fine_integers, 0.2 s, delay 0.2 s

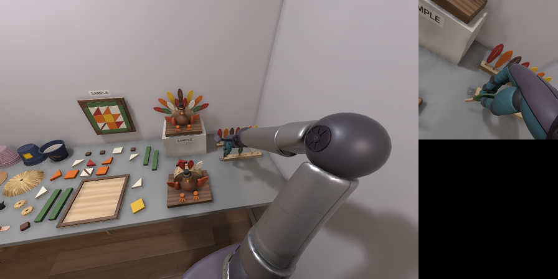R 531 -154 116, 8 8 -99, 97 -24 6, 0, tips 15 40 124, 24 52 126, 7 55 125, -10 43 56, -22 41 51. Base. Head -20 40. Camera 22 124 681, 72 -26 -64, -34 -94 0
53124,-15390,11584,-24539,-19334,-1818,0,1483,3959,12438,2371,5246,12575,712,5463,12494,-984,4318,5553,-2207,4141,5077,0,0,0,-3416,6971

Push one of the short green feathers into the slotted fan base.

49777,-10173,12280,-22882,-17052,-5232,4,1689,5687,11766,2205,4351,12268,512,4663,12094,-995,4342,5546,-2139,4157,5154,-1,-2,0,-3388,6985
